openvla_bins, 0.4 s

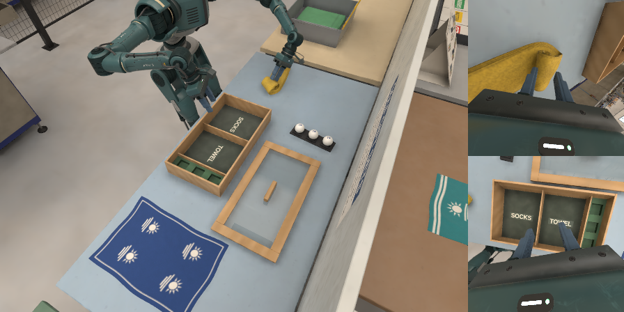R -88 -198 1107, 43 59 68, -14 79 -60, 50. L 210 -402 1503, -43 81 41, -62 7 -78, 33. Base. Camera 1009, -2 -61 -80

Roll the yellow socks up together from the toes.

128 128 128 128 128 128 115 123 130 117 161 166 111 93 128 128 128
